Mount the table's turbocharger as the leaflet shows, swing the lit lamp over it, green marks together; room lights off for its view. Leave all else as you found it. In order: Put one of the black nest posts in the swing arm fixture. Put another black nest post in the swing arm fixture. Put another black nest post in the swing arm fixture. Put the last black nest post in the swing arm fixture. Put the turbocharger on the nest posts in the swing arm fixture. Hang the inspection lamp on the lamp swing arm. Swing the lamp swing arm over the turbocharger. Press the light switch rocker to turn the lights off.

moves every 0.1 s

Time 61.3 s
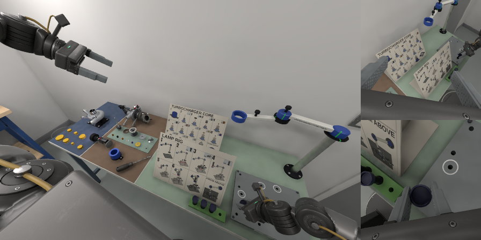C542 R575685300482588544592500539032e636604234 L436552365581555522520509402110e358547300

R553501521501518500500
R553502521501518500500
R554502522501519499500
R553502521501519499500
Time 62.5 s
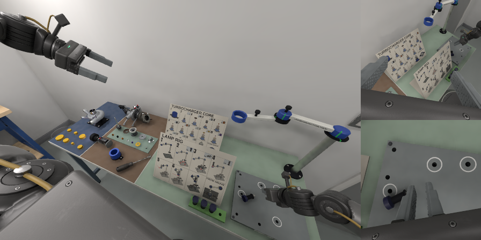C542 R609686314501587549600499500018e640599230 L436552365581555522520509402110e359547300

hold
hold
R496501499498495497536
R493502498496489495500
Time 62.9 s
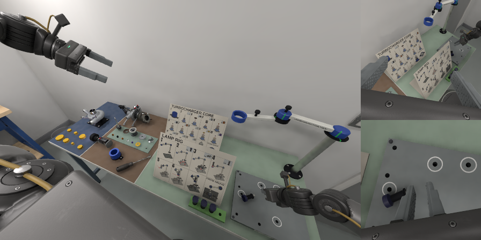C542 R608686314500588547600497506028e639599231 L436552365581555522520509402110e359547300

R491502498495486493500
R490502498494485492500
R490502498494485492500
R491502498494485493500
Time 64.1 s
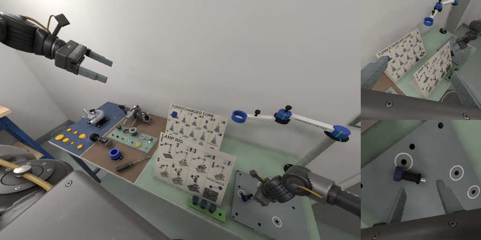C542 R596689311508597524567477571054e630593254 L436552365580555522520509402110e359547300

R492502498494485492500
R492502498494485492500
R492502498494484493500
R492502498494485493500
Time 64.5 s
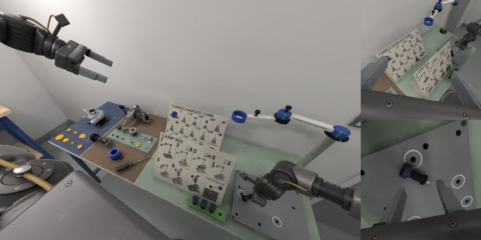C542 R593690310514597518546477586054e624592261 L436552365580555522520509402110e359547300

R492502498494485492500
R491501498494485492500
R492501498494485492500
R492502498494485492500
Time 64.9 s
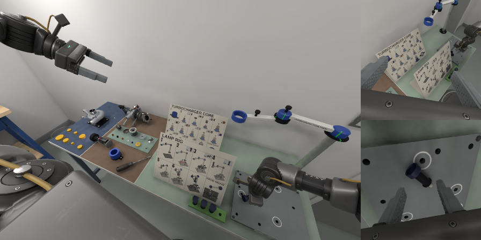C542 R589691309522597514522481596054e617591268 L436552365580555522520509402110e359547300

R492502498494484492500
R492501499494485492500
R492501499494485492500
R492501499494485492500
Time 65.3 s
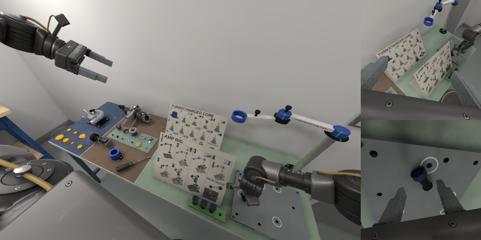C542 R586692308531595511497489599054e608591275 L436552365580555522520509402110e359547300

R492501499494485492500
R492501499494485493500
R492501499495487494500
R495501499496490495500
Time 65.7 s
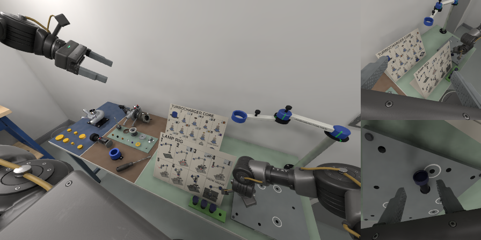C542 R582692308538592511476498597054e600591279 L436552365581555522520509402110e359547300

R497501499498494497500
hold
hold
hold
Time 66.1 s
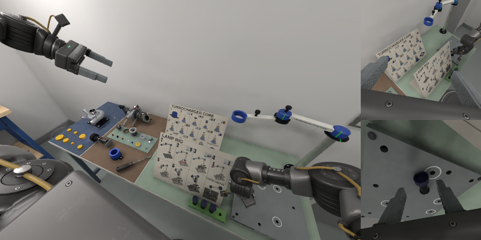C542 R582692308539591511473500596054e598591280 L436552365581555522520509402110e359547300

R505510501
R509519503
R510523503500501500500
R509523503
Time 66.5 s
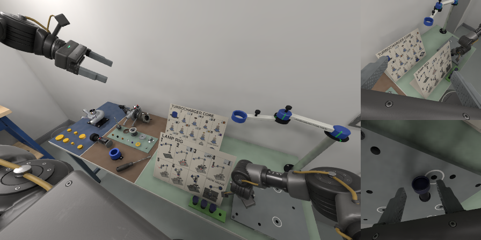C542 R585700309539591511474500597054e597595279 L436552365581555522520509402110e359547300

R508519503
R506513502500500500500
R503506501
hold
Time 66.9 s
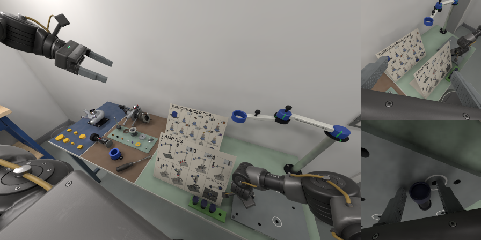C542 R587705310539591511474500597054e596599278 L436552365581555522520509402110e359547300

hold
R500500499500500500464
hold
hold
hold
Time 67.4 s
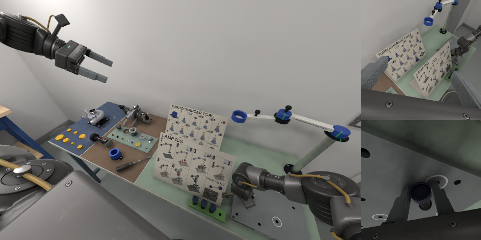C542 R587705310539591511474500597033e596599278 L436552365581555522520509402110e359547300

hold
hold
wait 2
R502489499
R504479498
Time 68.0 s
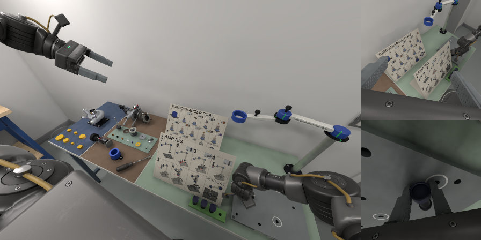C542 R587704310539591511474500597032e597598278 L436552365581555522520509402110e359547300

R506473498
R506472498500501500500
R509472499502503503500
R511476500504506506500
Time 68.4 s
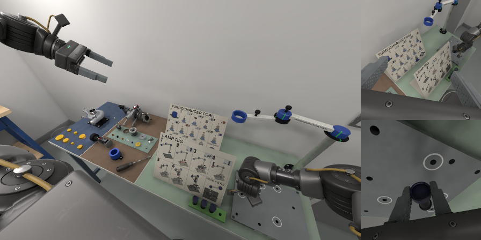C542 R590692309538592511476498597032e605589277 L436552365581555522520509402110e359547300

R513486502506509508500
R514494503508511510500
R514499504508512512500
R514500505509512512500
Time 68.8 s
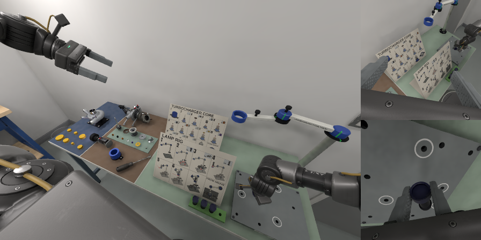C542 R596688310526595516492486599032e617586270 L436552365581555522520509402110e359547300

R513500505509512512500
R512500504509512511500
R513500504509512511500
R514499505509512512500
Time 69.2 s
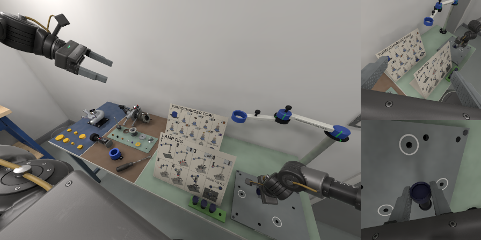C542 R601688312514596525513473595032e628586259 L436552365581555522520509402110e359547300

R514499505509512512500
R514499505509512512500
R514499505509512512500
R514498505509512512500
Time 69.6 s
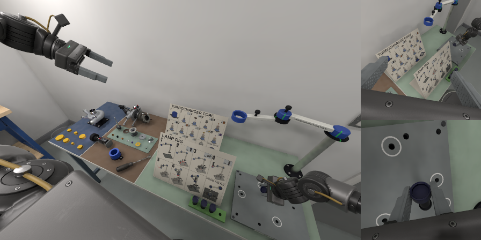C542 R607688315504594534533467588032e636588247 L436552365581555522520509402110e359547300

R513499505508512511500
R514499506509512511500
R514499505509512512500
R515498505509512512500
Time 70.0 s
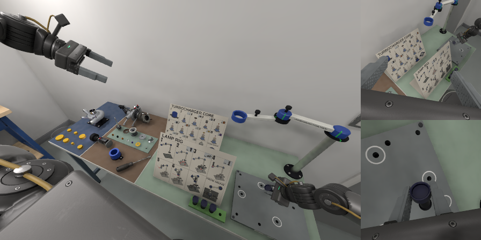C542 R613687317496589546554464576032e640592236 L436552365581555522520509402110e359547300

R515498505509512511500
R514499505509512511500
R514498506509512512500
R515498505509512512500
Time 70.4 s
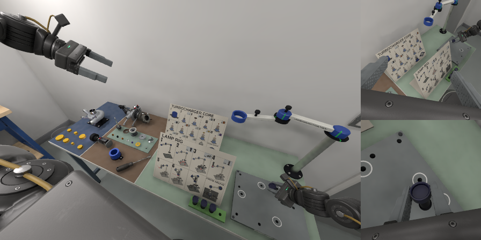C542 R620686320490580560575467557032e642596228 L436552365581555522520509402110e359547300

R515497505509512511500
R515498505509512511500
R515498505508512511500
R516498505508513512500
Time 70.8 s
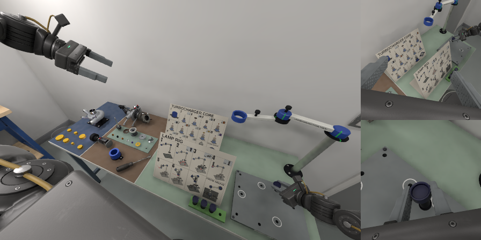C542 R626686322489571570587473541032e642601222 L436552365581555522520509402110e359547300

R515497505509513512500
R516498505509512511500
R516497505509512511500
R516498505509512511500
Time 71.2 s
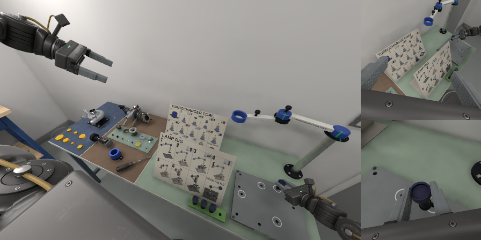C542 R633684324492558581597487519032e640606217 L436552365581555522520509402110e359547300

R516502504509512511500
R514506504508511510500
R508512502505507506500
R503515501
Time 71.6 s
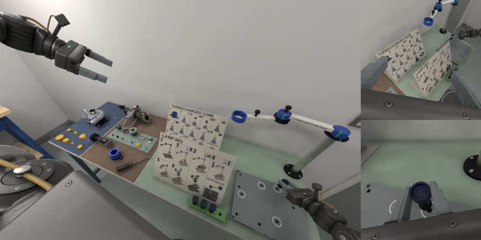C542 R639687326497548588600500504032e636613216 L436552365580555522520509402110e359547300

R500510500
R500504500
hold
hold
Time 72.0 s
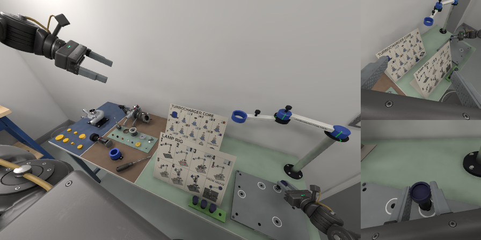C542 R639690326497548588600500503032e634615217 L436552365580555522520509402110e359547300

hold
R500501500
R501503500
R501505500
R501505500
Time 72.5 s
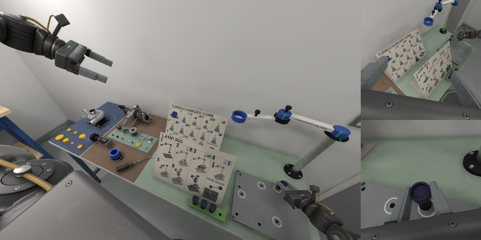C542 R640691326497548588600500503032e633616218 L436552365581555522520509402110e359547300

R500505500
R500505500
R500506499
R500506500
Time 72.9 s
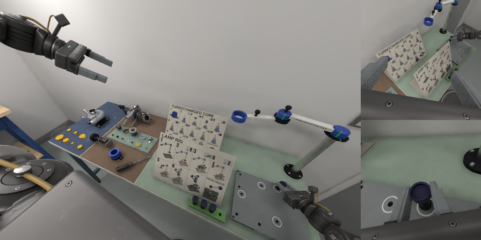C542 R640693326497548588600500503032e632617219 L436552365581555522520509402110e359547300

R500506500
R500506500
R500504500
R500502499
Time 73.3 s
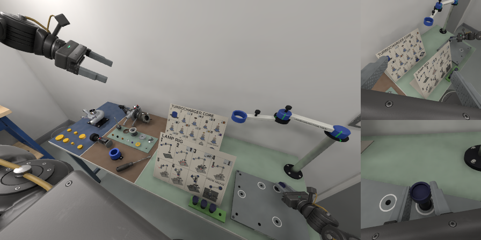C542 R640696326497548588600500503032e630619220 L436552365580555522520509402110e359547300

hold
hold
hold
R500501500499500500522
hold
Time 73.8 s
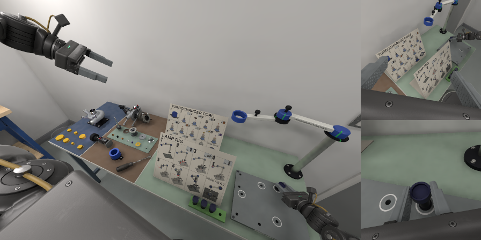C542 R640696326497548588600499503032e631619220 L436552365581555522520509402110e359547300

hold
hold
hold
hold
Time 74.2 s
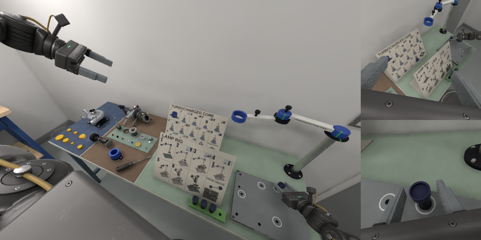C542 R640696326497548587600500503054e630619220 L436552365581555522520509402110e359547300

R500494497
R500485493
R495478488499499500500
R483476483498497500500e520478479
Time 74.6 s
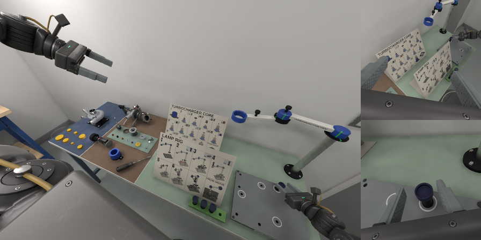C542 R638690322497549587600500504054e635615215 L436552365581555522520509402110e359547300

R469481482496495499500
R457490484493493498500
R449497486492492497500
R448499486492491497500
